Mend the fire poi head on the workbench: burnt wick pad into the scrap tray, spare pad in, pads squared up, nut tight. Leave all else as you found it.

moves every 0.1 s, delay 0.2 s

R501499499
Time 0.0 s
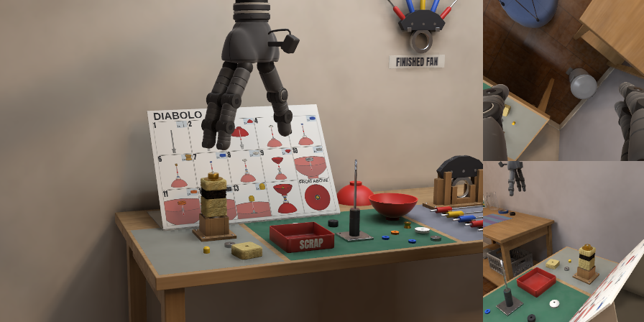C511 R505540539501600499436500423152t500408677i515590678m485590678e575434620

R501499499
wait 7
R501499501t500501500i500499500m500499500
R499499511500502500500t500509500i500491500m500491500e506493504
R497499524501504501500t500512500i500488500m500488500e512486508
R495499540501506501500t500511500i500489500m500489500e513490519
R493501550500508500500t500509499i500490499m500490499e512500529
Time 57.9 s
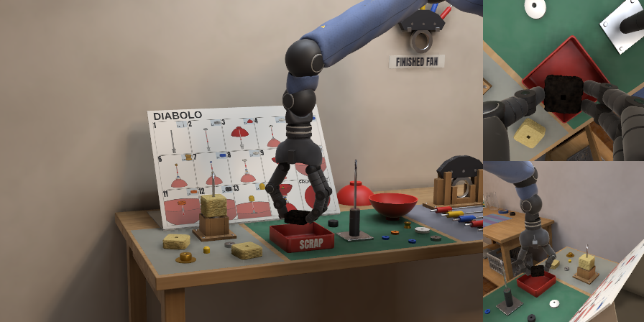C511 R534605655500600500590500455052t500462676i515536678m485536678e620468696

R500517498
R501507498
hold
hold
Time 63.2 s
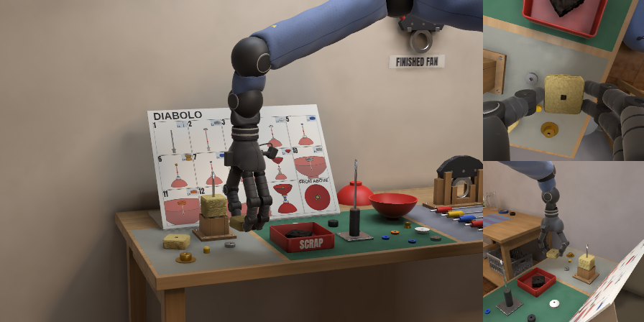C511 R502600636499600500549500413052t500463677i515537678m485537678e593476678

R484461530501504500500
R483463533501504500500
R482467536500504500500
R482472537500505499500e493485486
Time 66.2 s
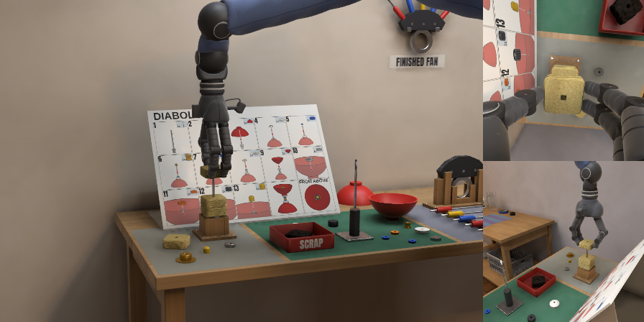C511 R483580674500600500534500406052t500463677i515536678m485536678e590466670

R501523499
R500523499
R500518498
R500512498
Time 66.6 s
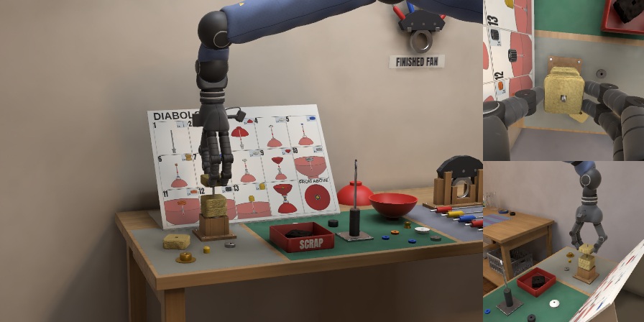C511 R483587674500600500533500406052t500463677i515536678m485536678e589470671

R501505498
hold
hold
R500499499
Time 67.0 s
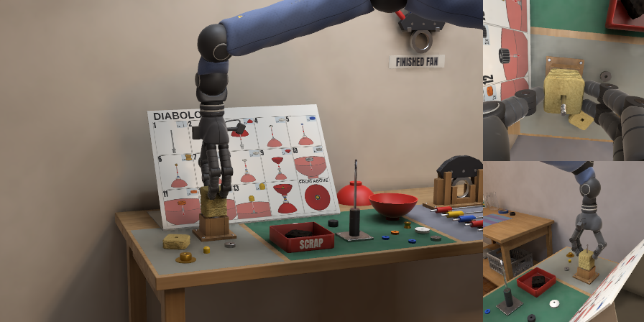C511 R483594674500600500534500406051t500462677i515536678m485536678e588474671

Rt500506499i500495499m500495499
Rt500502500i500498500m500498500
Rt500499500i500501500m500501500
Rt500498500i500502500m500502500
Rt500497500i500503500m500504500
Rt500496500i500504500m500504500
Rt500495500i500505500m500505500
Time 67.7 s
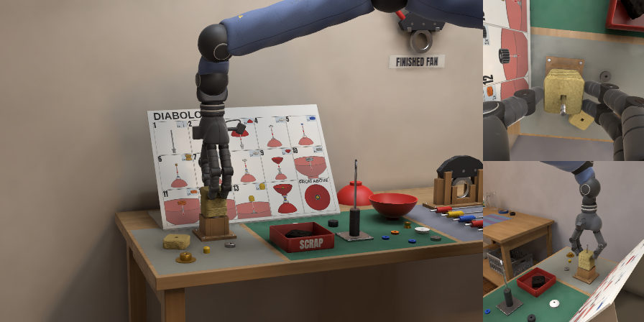C511 R483593674500600500534500406055t500461677i515538678m485538678e588474671

hold
hold
hold
R501497499
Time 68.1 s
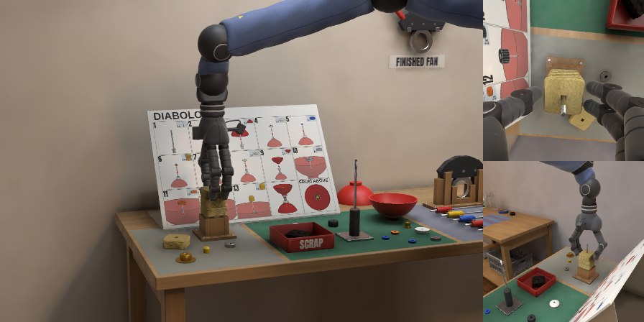C511 R483594674500600500534500406064t500456677i515542678m485542678e588474671

R501486499
R499475497500501500500t500497500i500503500m500503500
R493472491500506500500e492490487
R486477483500512500500t500497500i500503500m500503500
R478487474500516500500
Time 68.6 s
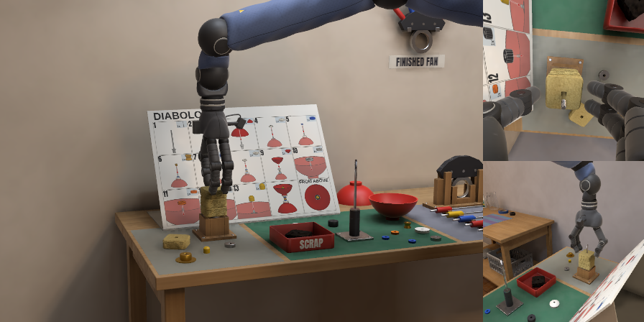C511 R483588674500600500533500406066t500455677i515544678m485544678e589471671

R473497469500518500500
R471510466500518500500
R472519467501518500500
R476532471501516500500
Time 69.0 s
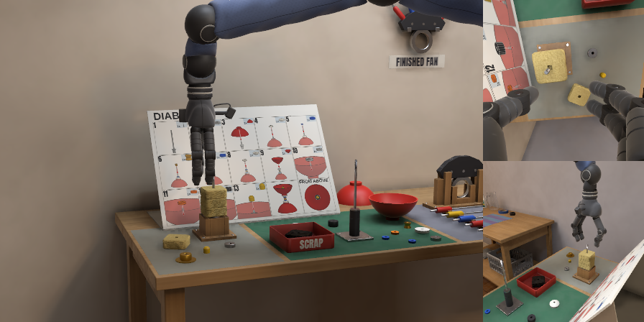C511 R474583665500600500512500401071t500452677i515546678m485546678e582471663

R483542478501513501500
R490545487500509501500
R496539494500506501500e489531489
R500526497
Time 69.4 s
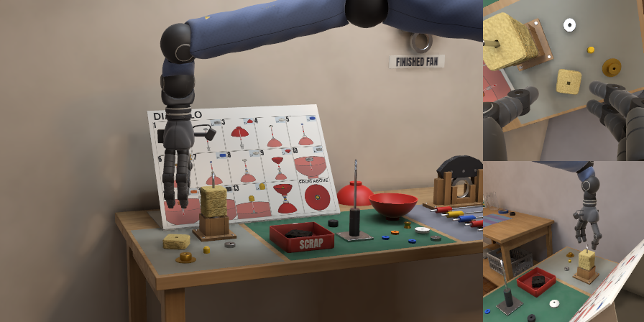C511 R464596653501600500488500401071t500452677i515546678m485546678e571485651

R501513498
R501505499
hold
hold
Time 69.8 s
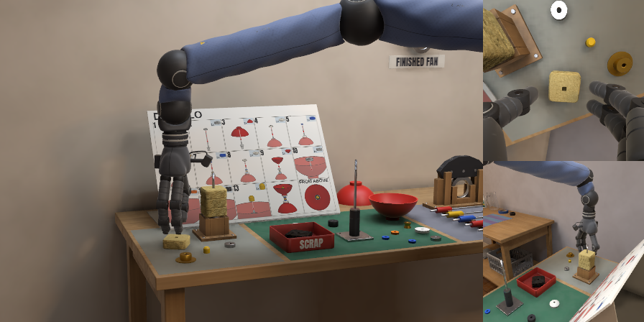C511 R462608652500600500483500401071t500452677i515546678m485546678e569493650

hold
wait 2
R502498499
hold
hold
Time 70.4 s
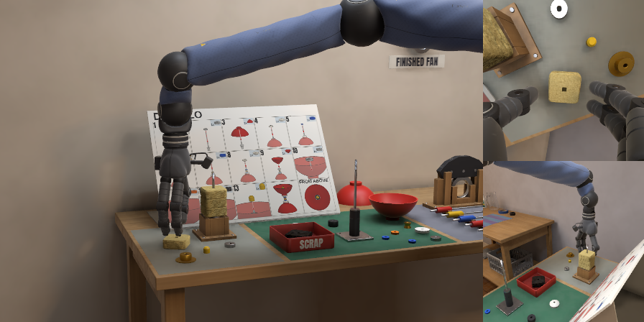C511 R462609652500600500483500401071t500452677i515546678m485546678e569493650

hold
R498506497
R497513497t500504500i500496500m500496500
R498521497t500505500i500495500m500495500
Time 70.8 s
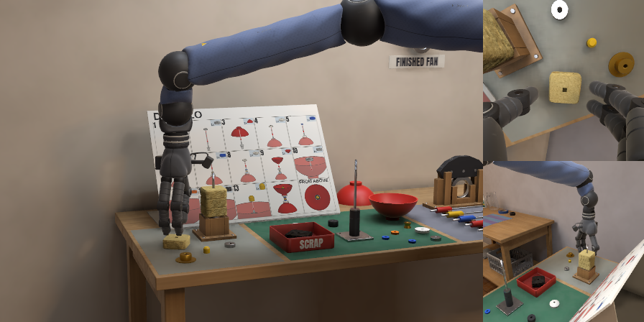C511 R463609652500600500483500401071t500452677i515546678m485546678e569493650

R500522499t500505500m500495500
R501515498t500505500i500495500m500495500
R501503498t500505500i500495500m500495500
Rt500505500i500495500m500495500
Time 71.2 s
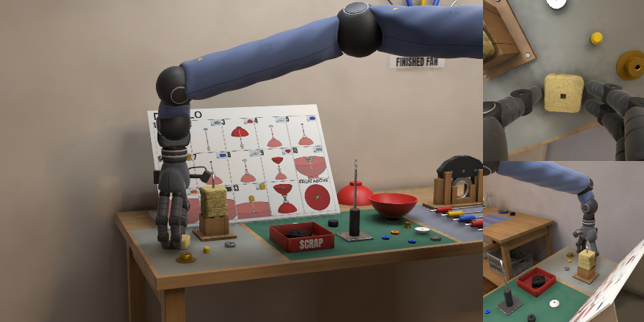C511 R462618652500600500483500401063t500457677i515542678m485542678e567499648

R501499499t500505500i500495500m500495500
Rt500506500i500495500m500495500
Rt500502500i500499500m500499500
R501498499t500504498i500497499m500497499
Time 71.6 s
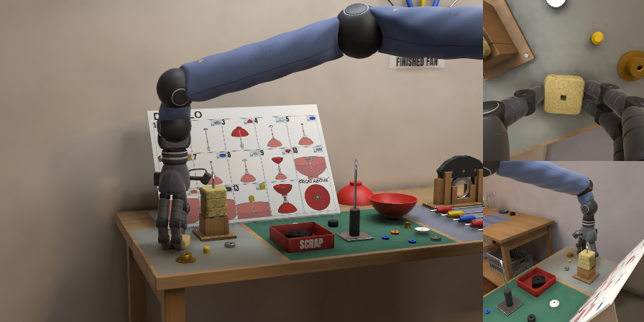C511 R462618652500600500483500401053t500461677i515537678m485537678e567500648

R501493499t500507498i500495499m500495499
R501485499t500509498i500494499m500493499
R502470500500499500500m500494499
R503457501500497500500i500493499m500493499
R506450505500495499500
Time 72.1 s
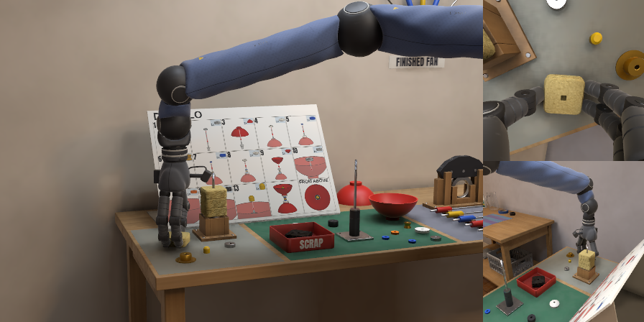C511 R462616652500600500483500401052t500462676i515537678m485537678e567498649

R509448508500493499500e506466501
R513448513500491499500
R518449517500489499500
R522454521500487499500
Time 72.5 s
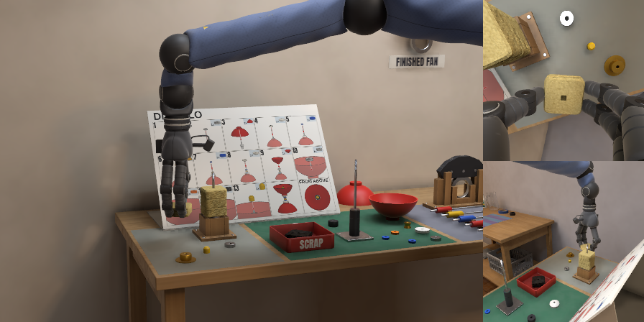C511 R464596654500600500490500400052t500463677i515537678m485537678e571484652

R525459526500485499500
R527468529499484499500
R528477528499483499500
R524493523500484499500
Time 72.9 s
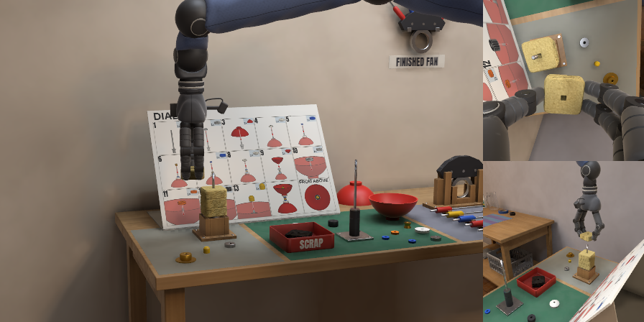C511 R473577663500600501509501400052t500463677i515537678m485537678e581468660

R516507515500487499500
R508514507500493499500
R502513501
R501507499
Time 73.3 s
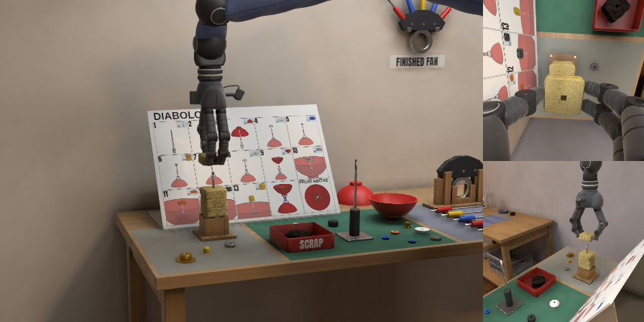C511 R483573673500600500532500405052t500463677i515537678m485537678e590462668

hold
hold
hold
R500499498
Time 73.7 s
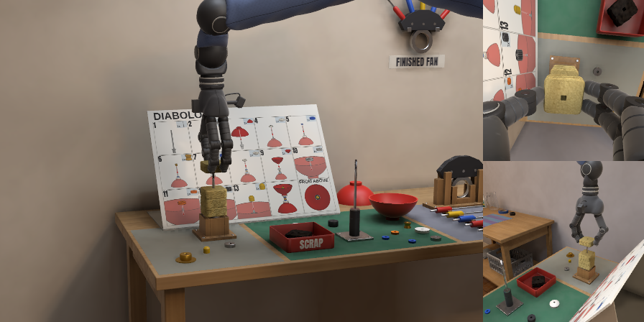C511 R483577674501600500533500406052t500463677i515537678m485537678e590464670

hold
R500500498500499501500
R500501498
R500502498
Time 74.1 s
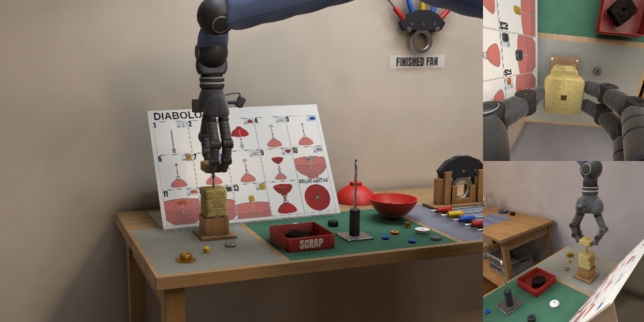C511 R483577674501600500533500406052t500463677i515537678m485537678e590465669

R500503498e494502495
R500504498e495503496
R501503498e495506498
R501503499e496507499
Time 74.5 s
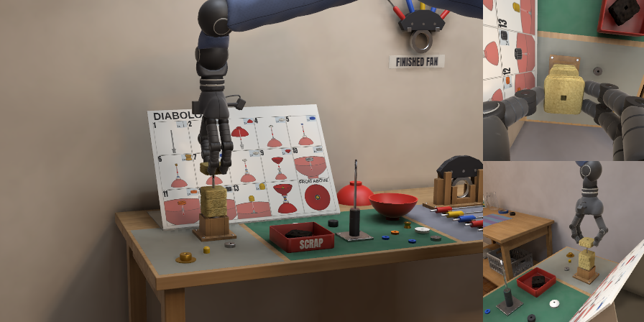C511 R483579674500600500534500406052t500463677i515537678m485537678e590465670

Re496506499
hold
hold
hold
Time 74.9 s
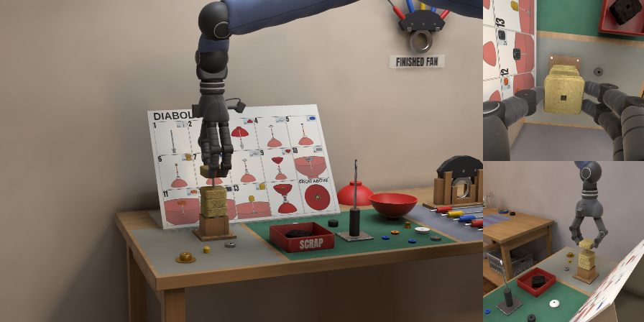C511 R483580674500600500534500406052t500463677i515537678m485537678e590465670

R501508499
R501516499
R501519499
R500513499
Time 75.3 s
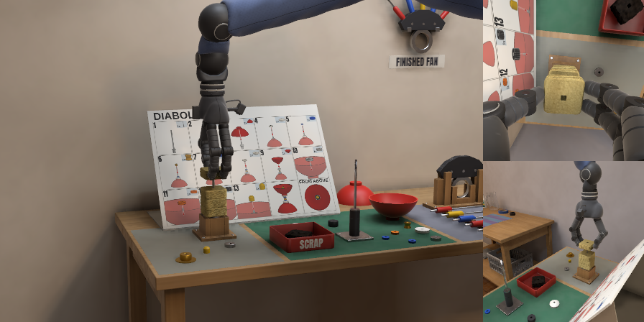C511 R483583674500600500534500406052t500463677i515537678m485537678e590466670

R500506498501500500500
hold
hold
hold
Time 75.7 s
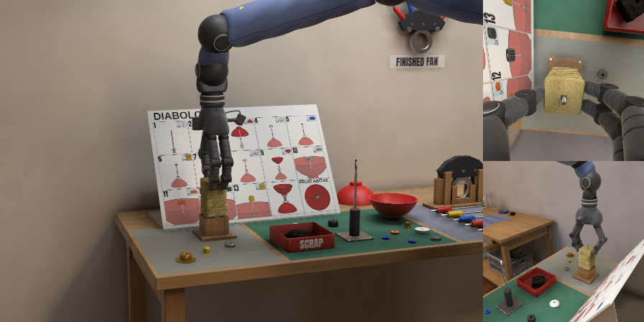C511 R483588674500600500534500406052t500463677i515537678m485536678e589470671

Rt500506499i500495499m500495499
Rt500502500i500498500m500498500
Rt500499500i500501500m500501500
Rt500498500i500502500m500502500
Rt500497500i500504500m500504500
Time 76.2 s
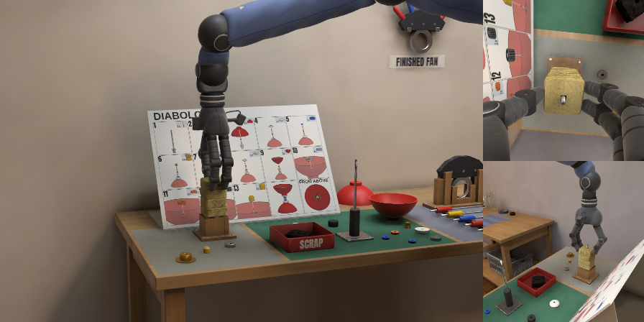C511 R483588674500600500534500406052t500462677i515537678m485537678e589470671

Rt500496500i500505500m500505500
Rt500495500m500505500
Ri500503500
hold
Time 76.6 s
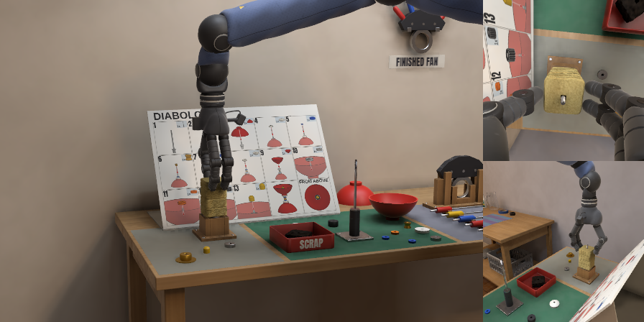C511 R483588674500600500534500406060t500458677i515541678m485541678e589470671

hold
R500497499
R500487499
R500477499
R501474498
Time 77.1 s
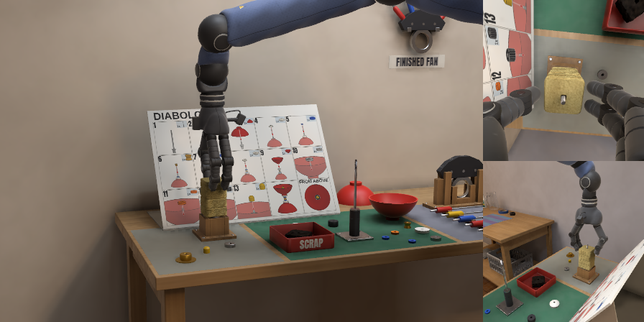C511 R483587674500600500534500406065t500455677i515543678m485543678e589470671

R501478498
R501487499
R500494499
hold
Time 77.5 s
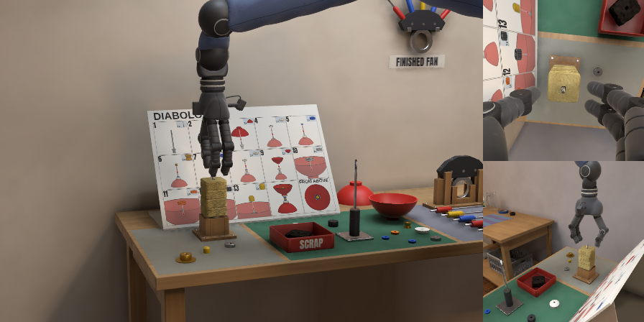C511 R483578674500600501534501406065t500455677i515543678m485543678e590465670

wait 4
R500499498
hold
hold
hold
Rt500497501i500503501m500503501
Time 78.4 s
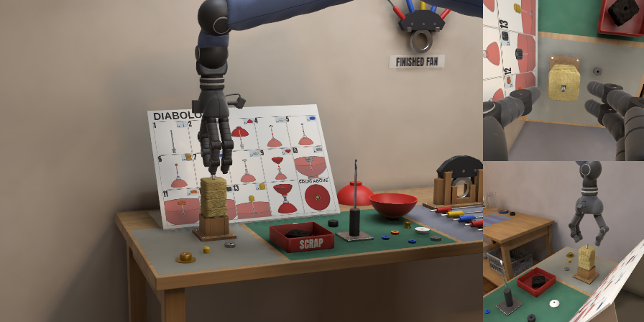C511 R483578674500600500534500406065t500455677i515543678m485543678e590464670

Rt500486504i500514503m500514503
Rt500474504i500528503m500528503
Rt500463501i500540500m500540500
Rt500466496i500530498m500530498
Rt500479496i500521496m500521496
Rt500490496
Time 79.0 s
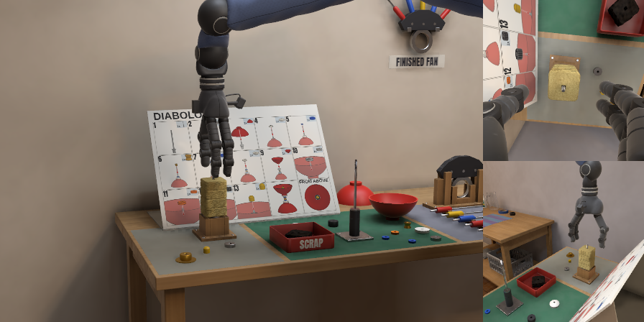C511 R483578674500600500534500406117t500430681i515569682m485569682e590464670

hold
Rt500498499
R499498494500497500500t500508500i500492500m500492500
R497499486500491500500t500513500i500488500m500488500
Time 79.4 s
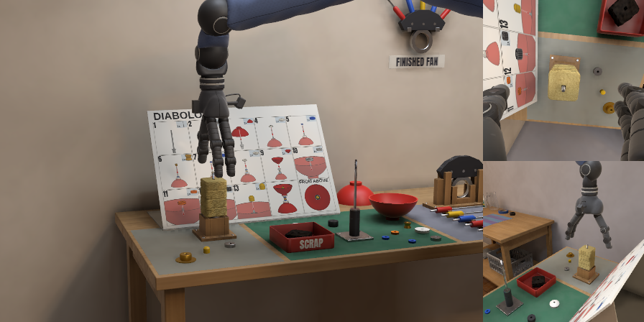C511 R483578674500600500534500406152t500409677i515589678m485590678e590464670

R495500478500486500500t500512500i500489500m500489500
R493501473500483500500t500509499i500489499m500490499
R493503472500482500500t500507500i500489500m500490500
R494505472500481500500t500506500i500489500m500489500e486499483
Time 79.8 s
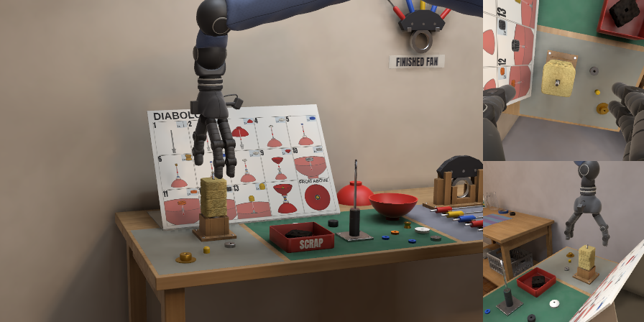C511 R482578669500600500545500411136t500420677i515578678m485579679e589463668

R494506472500482500500t500506500i500488500m500489500
R493507471500481500500t500507500i500488500m500489500
R493509472500481500500t500507500i500488500m500489500
R493511471500481500500t500508500i500488500m500489500
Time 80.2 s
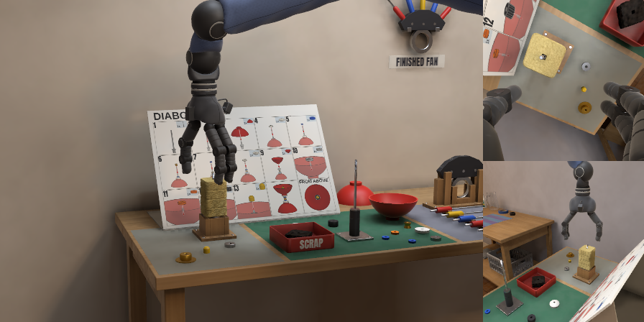C511 R478580657500600500568500426115t500428677i515566678m485566678e584461662

R492512470500482500500t500508500i500488500m500489500
R492514470500482500500t500509500i500488495m500489498
R492517470500481500500t500509500i500488489m500488493
R493519471500481500500t500509500i500487483m500488487
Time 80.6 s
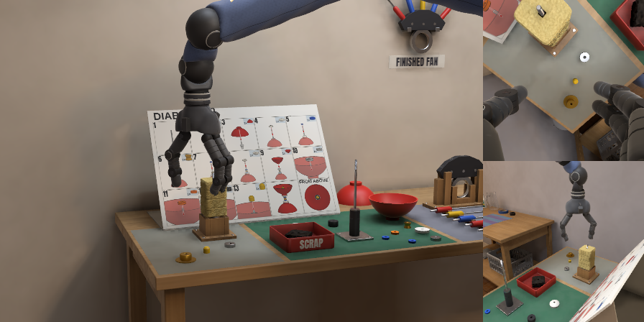C511 R475585646500600500585500448093t500437677i515551678m485553678e579462655

R493522471500482500500t500509500i500489487m500487484
R494525473500483500500t500511493i500490492m500489488e486521487
R495528477500484501500t500512489i500491498m500490494e487526492
R496530482500486501500t500512484i500495499m500492498e488529494
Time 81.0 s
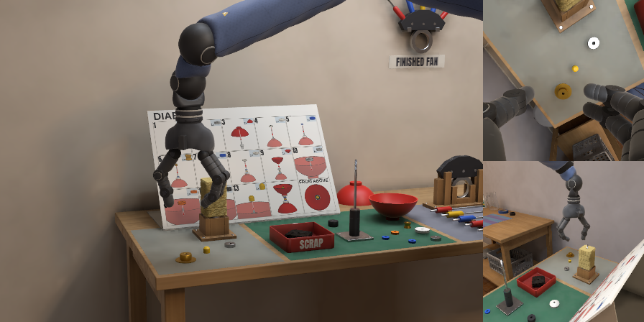C511 R472594634501600500596499473065t500448677i515534663m485537666e573465647

R497531486500489500500t500512488i500496500e490534497
R499533490500491500500t500510492e491534498
R499528495500493501500t500507497i500499500m500499500
R500517498t500505499
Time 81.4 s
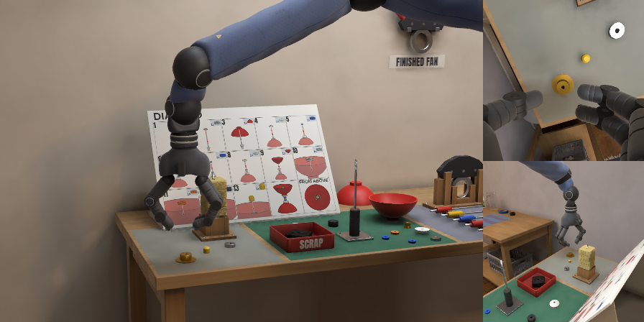C511 R469607626501600500600499494040t500464661i515527660m485527660e569476645

R501507499t500494504i500499500m500499500
R501501499t500503500i500500499m500500501
Ri500500499m500500501
Ri500501500m500501500
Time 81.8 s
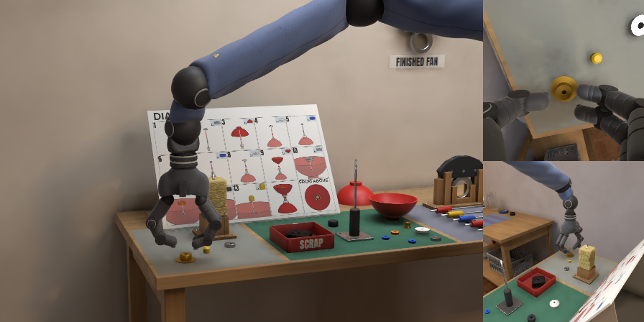C511 R469616625500600500600500500033t500470659i515526660m485525660e567482645

Rm500500499
hold
hold
R501499500
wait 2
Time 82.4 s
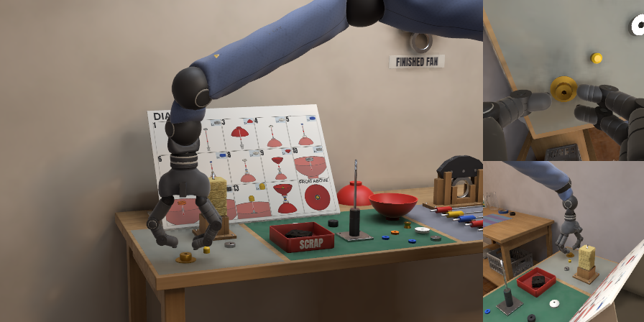C511 R469616625500600500600500500030t500473658i515526660m485525660e567483645

R500499499
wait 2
R501504499
R501509499t500503500i500496500m500496500e497517500
R501515499t500504500i500495500
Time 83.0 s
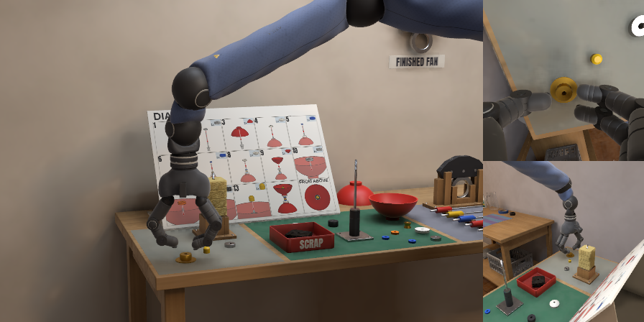C511 R469616625500600500600500500030t500473658i515526660m485525660e567483645

R501517499t500504500i500495500m500496500
R501511498500500500500t500503500i500495500m500496500
Rt500498500i500495500m500496500
Ri500495500m500496500
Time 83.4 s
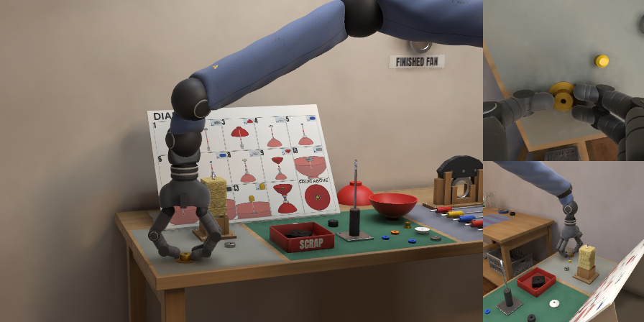C511 R469623625500600500600500500022t500477658i515521660m485522660e567488646

Ri500495500m500496500
R500499499i500495500m500495500
Ri500499500
Ri500501500m500495500
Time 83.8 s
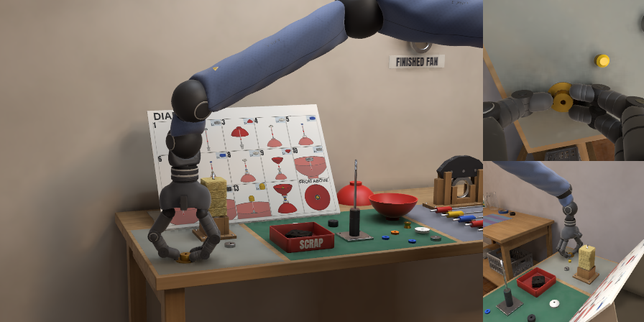C511 R469623625500600500600500500020t500475658i515516660m485517660e567489646

Rt500504499i500499499m500500499
R500498499t500505499i500497499m500499499
R500494499t500504499i500498499m500500499
R501485499500499500500
